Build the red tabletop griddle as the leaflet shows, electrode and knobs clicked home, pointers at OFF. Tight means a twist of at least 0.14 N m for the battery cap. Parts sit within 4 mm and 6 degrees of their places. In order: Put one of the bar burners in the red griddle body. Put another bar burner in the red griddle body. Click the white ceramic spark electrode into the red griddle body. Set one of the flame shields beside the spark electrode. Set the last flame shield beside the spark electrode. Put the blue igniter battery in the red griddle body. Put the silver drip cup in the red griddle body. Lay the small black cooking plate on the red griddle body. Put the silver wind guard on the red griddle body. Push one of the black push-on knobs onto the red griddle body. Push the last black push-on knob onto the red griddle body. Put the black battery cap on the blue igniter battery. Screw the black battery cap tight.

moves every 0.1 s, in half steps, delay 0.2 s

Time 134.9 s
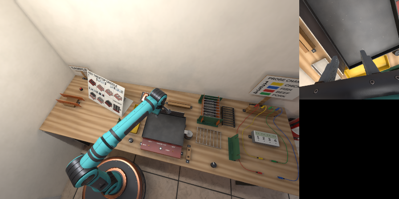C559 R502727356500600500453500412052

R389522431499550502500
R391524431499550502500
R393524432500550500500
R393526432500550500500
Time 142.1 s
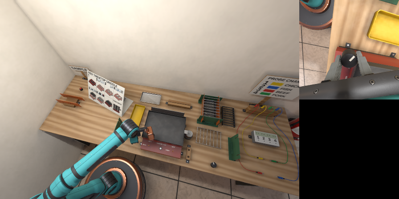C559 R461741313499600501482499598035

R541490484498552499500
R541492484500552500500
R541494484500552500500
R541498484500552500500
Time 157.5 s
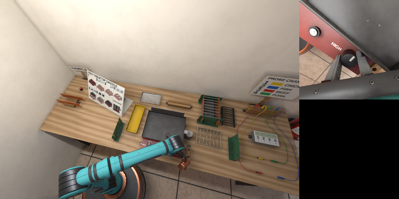C559 R526762295501600499577500564035

R496490498
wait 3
R496492498500500500510
R496496498500500500508
hold
R498498499
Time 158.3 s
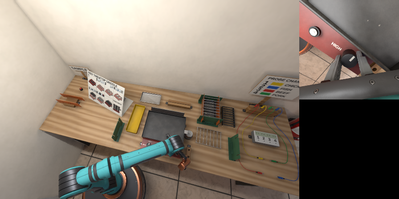C559 R526761295501600499577500564044

R500480500
R497454501
R489420506
R477396511
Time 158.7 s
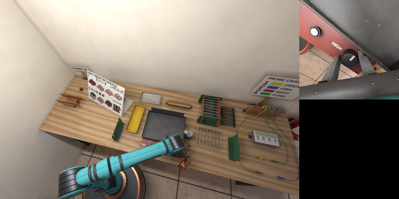C559 R526761295500600499577500564043

R456386528
R433390544
R412406561500494500500
R397422569500488500500
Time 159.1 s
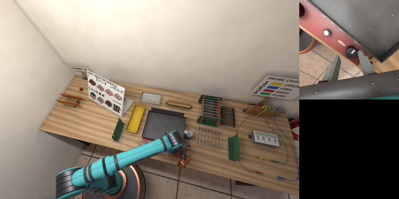C559 R522746298501600499577500564043

R387440575500478500500
R381454579500470500500
R380464581502462501500
R381470579502454501500
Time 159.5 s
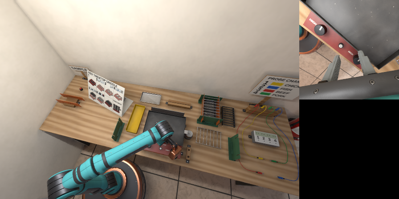C559 R507734308501600499572500569043

R383474580502450501500
R384476578502448501500
R384476578501448503500
R385476576501448503500
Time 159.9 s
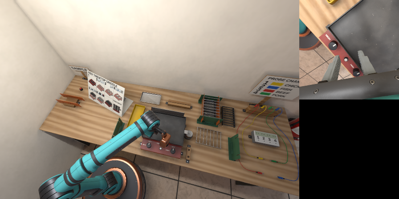C559 R489729321502600499554500584043

R384476578501448503500
R386476579502448501500
R386476579502450501500
R387474577502450501500
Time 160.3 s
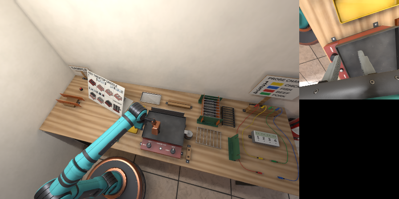C559 R474726331501600499533500595043

R385476576502450501500
R385476576502448501500
R384476578501448503500
R386476579501448503500
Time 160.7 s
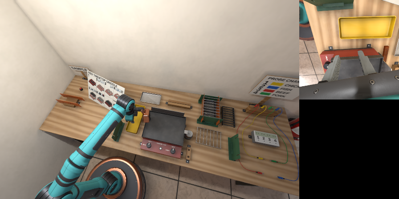C559 R454722345502600500503500600043

R386476579501448503500
R386476579502448501500
R386476579502448501500
R387476577502450501500
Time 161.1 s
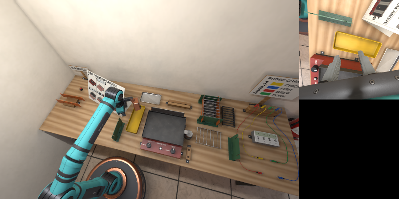C559 R437718357501600500476500597043

R396478571499454502500
R409482561499458502500
R431486547499468502500
R449490534501476503500
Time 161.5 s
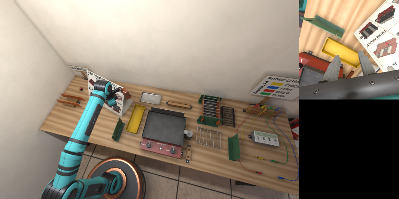C559 R420715369501600500451501587043

R471494520
hold
hold
hold
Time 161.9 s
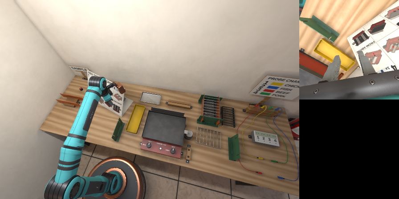C559 R413714374501600500441500581043

hold
hold
hold
R502498496
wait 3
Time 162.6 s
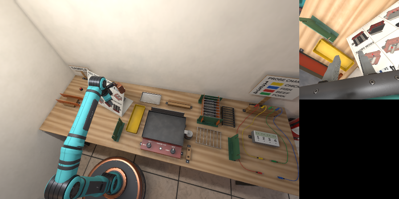C559 R412714374500600500440500580043

hold
R484496510500492500500
R465492523500484500500
R438488542500472500500
R416484558500462500500
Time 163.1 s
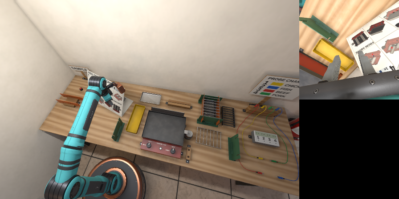C559 R412713375500600500439500579043

R398484567500454500500
R387486575500450500500
R384492578502448501500
R383496580502448501500
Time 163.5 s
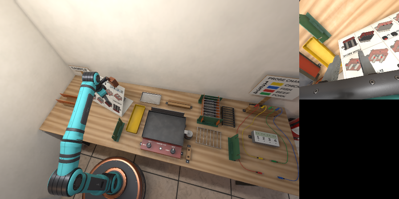C559 R401712382501600500427500568043

R383504580502448501500
R381508579499448502500
R383514580499448502500
R383520580499448502500
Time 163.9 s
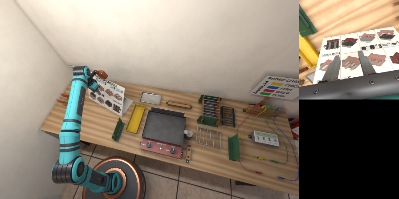C559 R381711396501600501409501542043

R386528579502448501500
R387534577502446501500
R389540576502446501500
R389546576499448502500
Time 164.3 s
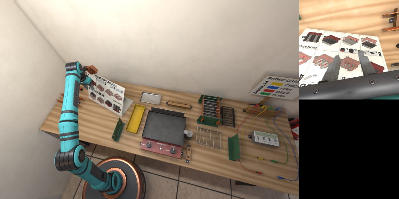C559 R365714407501600500402501519043

R392550575499448502500
R393556574499448502500
R396562571501448503500
R397566569501448503500
